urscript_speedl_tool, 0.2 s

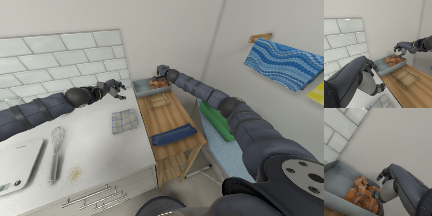R -19 414 709, -19 83 52, -28 -55 79, 20, tips 15 23 124, 15 71 125, 6 44 74, -10 40 66, -21 39 60. L -199 372 473, 53 77 35, 13 34 -93, 25, tips 15 -19 124, 15 -75 125, 6 -43 74, -10 -40 66, -21 -39 60. Base. Head -20 46. Camera 1444, 0 72 70, 100 0 0

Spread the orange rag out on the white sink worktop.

speedl(in_tool([0.007, 0.015, 0.018, -0.02, -0.01, 0.00]), a=5) # right
rq_move(202) # right
set_thumb([0.000, 0.000, 0.000]) # right
set_index([0.000, 0.000, 0.000]) # right
set_middle([0.000, 0.000, 0.000]) # right
set_ring([0.000, 0.000, 0.000]) # right
set_little([0.000, 0.000, 0.000]) # right
speedl(in_tool([0.000, 0.000, 0.000, 0.00, 0.00, 0.00]), a=5) # left
rq_move(187) # left
set_thumb([0.000, 0.000, 0.000]) # left
set_index([0.000, 0.000, 0.000]) # left
set_middle([0.000, 0.000, 0.000]) # left
set_ring([0.000, 0.000, 0.000]) # left
set_little([0.000, 0.000, 0.000]) # left
set_base([0.000, 0.000, 0.00])
set_head([0.00, 0.00])
